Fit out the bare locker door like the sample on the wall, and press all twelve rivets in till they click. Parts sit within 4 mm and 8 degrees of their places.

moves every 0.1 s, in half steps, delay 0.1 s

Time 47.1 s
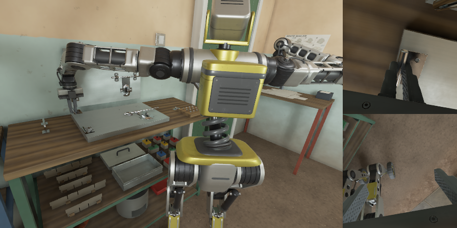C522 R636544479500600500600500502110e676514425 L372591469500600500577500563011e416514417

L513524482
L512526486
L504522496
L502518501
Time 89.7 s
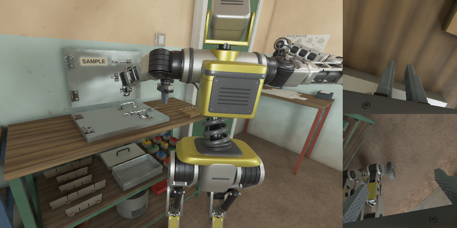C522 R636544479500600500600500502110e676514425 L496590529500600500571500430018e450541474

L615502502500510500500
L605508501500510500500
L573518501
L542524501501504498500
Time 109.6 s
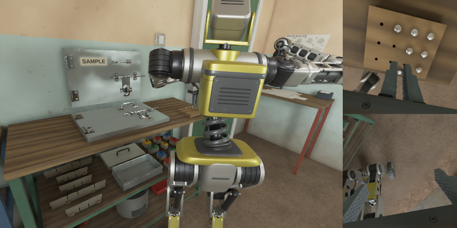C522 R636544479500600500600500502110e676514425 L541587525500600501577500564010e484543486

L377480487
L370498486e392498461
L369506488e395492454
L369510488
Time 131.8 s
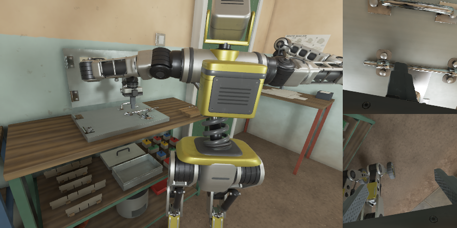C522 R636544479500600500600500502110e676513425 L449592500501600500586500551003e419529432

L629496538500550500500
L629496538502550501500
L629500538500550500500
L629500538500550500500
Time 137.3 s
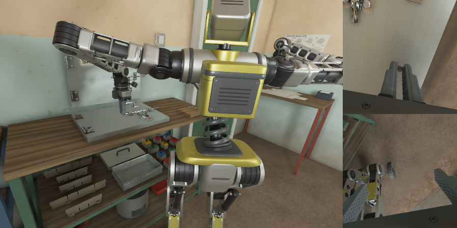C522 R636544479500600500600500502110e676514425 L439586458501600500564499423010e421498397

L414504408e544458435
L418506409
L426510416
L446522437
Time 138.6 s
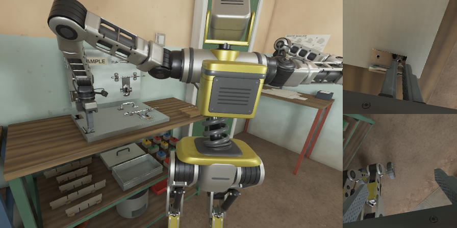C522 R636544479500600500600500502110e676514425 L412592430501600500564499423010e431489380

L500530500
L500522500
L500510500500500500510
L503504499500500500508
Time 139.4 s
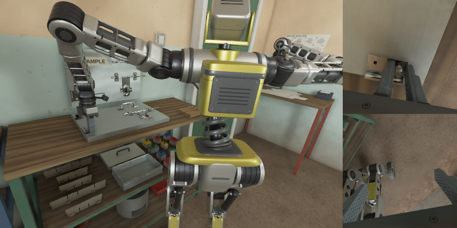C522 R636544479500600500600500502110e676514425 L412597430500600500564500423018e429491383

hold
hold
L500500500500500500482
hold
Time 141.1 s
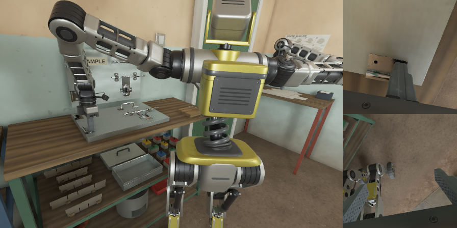C522 R636545479500600500600500502110e676514425 L412597430500600500564500423000e429491383

L517460515e513486487
L547458539e504488500
L575472565500500500518e488500519
L590486579e471518539
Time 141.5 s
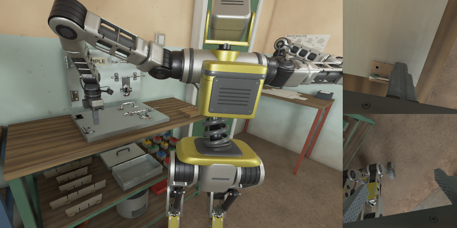C522 R636544479500600500600500502110e676514425 L419590436500600500564500423000e431489382

L595494583e461532554
L596498584e456546570
L596500584e455562580
L596500584e458576588
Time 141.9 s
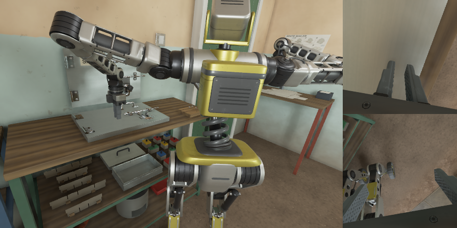C522 R636544479500600500600500502110e676514425 L439589454500600500563500423018e423495392

L596500584
L596500584
L596500584
L596500584
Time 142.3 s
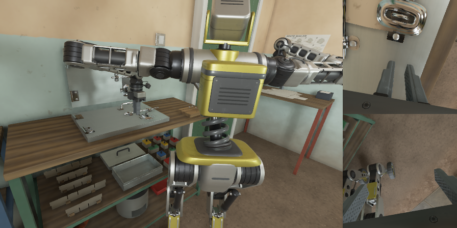C522 R636544479500600500600500502110e676514425 L460588472500600500564500423018e416513414

L596498584
L596498584
L599500583e561558624
L599500583
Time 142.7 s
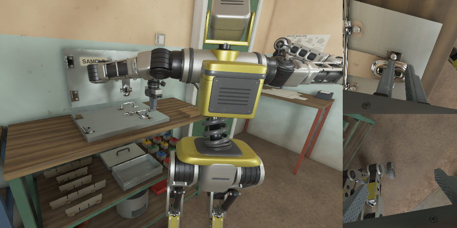C522 R636544479500600500600500502110e676514425 L480588490500600500564500423018e422532441

L596498584
L597498583
L597500583
L597500583
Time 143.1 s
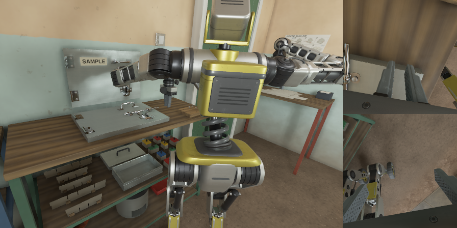C522 R636544479500600500600500502110e676514425 L501588507500600499564500423018e439540465

L597498583
L596498584
L596500584
L594508581
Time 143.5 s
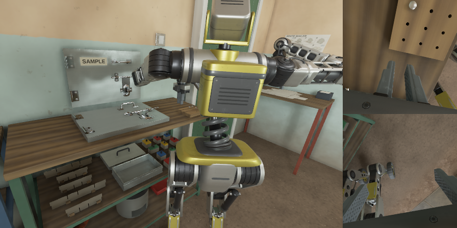C522 R636544479500600500600500502110e676514425 L522588525500600499564499423018e462541481

L584516574
L559530552
L530538529
L510530512
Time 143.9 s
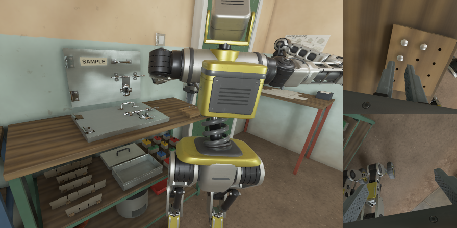C522 R636544479500600500600500502110e676514425 L537592538500600499564500423018e485538487

hold
hold
hold
hold
L500512500
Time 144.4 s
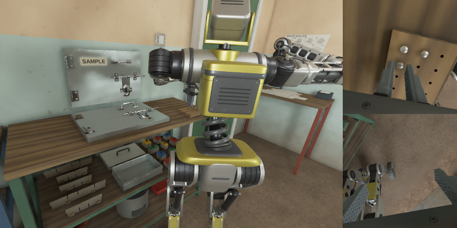C522 R636544479500600500600500502110e676514425 L538594539500600500564500423018e487539487

L499520497
L499518497
hold
L500502500
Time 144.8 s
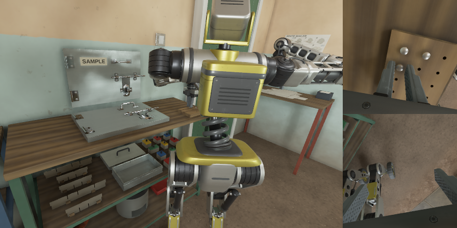C522 R636544479500600500600500502110e676514425 L538597538500600500564500423018e487541487

L500500500500500500482
hold
L500500500
hold
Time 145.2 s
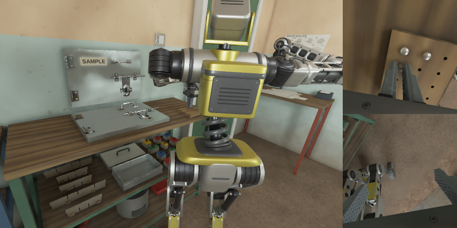C522 R636544479500600500600500502110e676514425 L537598538500600500564500423010e487541487

L500496500
L498474499
L492450494e478478504
L464436473e441476502
L433438451
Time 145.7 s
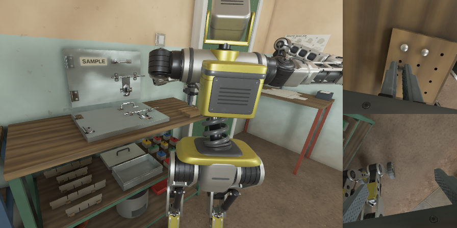C522 R636544479500600500600500502110e676514425 L537592538500600500564500423010e485539487

L411454433
L400476423
L396492421
L396500418
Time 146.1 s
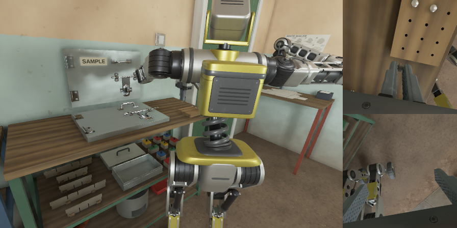C522 R636544479500600500600500502110e676514425 L520582525500600501564501423010e463538482

L396502418
L396504418
L395506420
L394506417
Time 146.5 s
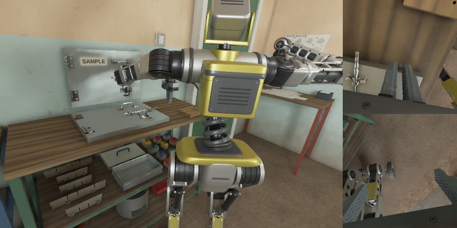C522 R636544479500600500600500502110e676514425 L498582508500600501564500423010e440539466

L395504420
L396504421
L396504421
L397504419
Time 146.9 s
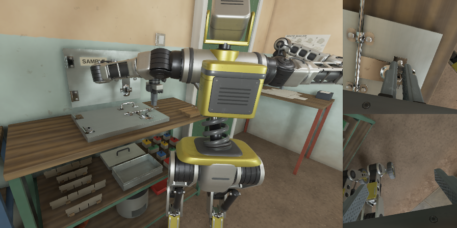C522 R636544479500600500600500502110e676514425 L476583491500600500564500423010e422531442

L397502419
L395502420
L395504420e509408379
L395504420
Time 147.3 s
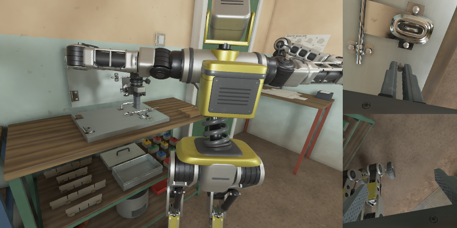C522 R636544479500600500600500502110e676514425 L454584474500600500564500423010e416512415

L396502423
L395502420
L396502421e536454429
L396504421
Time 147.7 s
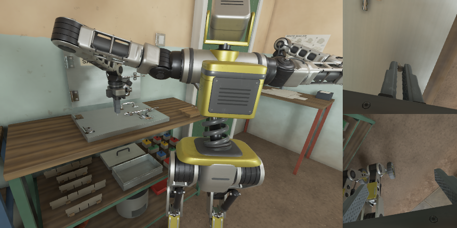C522 R636544479500600500600500502110e676514425 L431585458501600500564500423010e422496394

L400510423
L408518429
L437530452
L464538473
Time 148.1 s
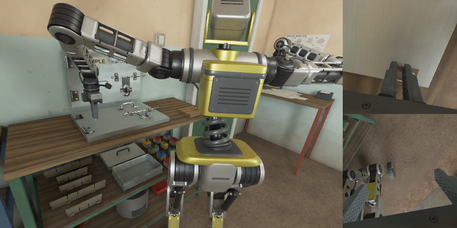C522 R636544479500600500600500502110e676514425 L410587441501600500564500423010e428492384

L488528489
hold
hold
hold
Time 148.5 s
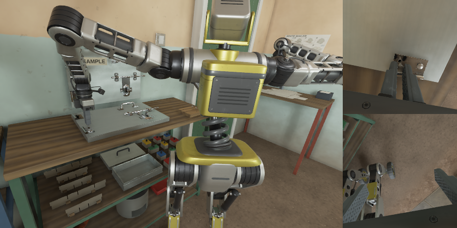C522 R636544479500600500600500502110e676514425 L406592438500600500564500423010e427493385

L499506502
L498514504
L501524503
L502528501
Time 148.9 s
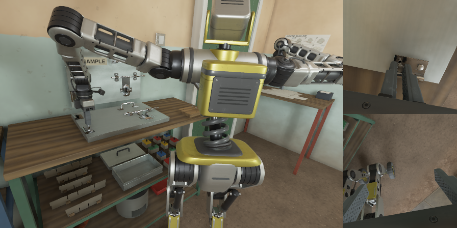C522 R636544479500600500600500502110e676514425 L406593438500600500564500423010e427494386

L500522500
L500510500500500500510
L500504500500500500508
L500502500
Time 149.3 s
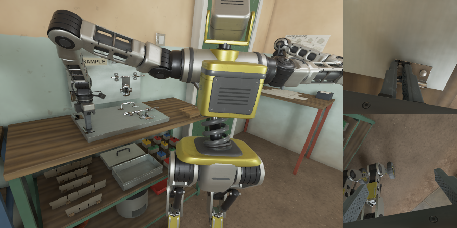C522 R636544479500600500600500502110e676514425 L406598438500600500564500423012e425495388

hold
hold
L500490500
L500484500
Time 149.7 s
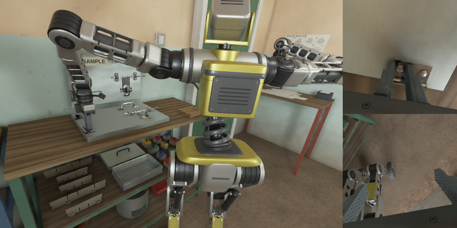C522 R636544479500600500600500502110e676514425 L406598438500600500564500423018e425495388

L500488500
L500496500
hold
L500500500500500500482
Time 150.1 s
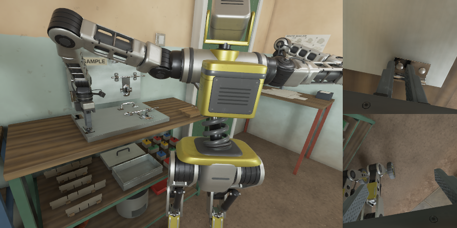C522 R636544479500600500600500502110e676514425 L406596438500600500564500423018e426494387

hold
hold
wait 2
L500510500
L500520500
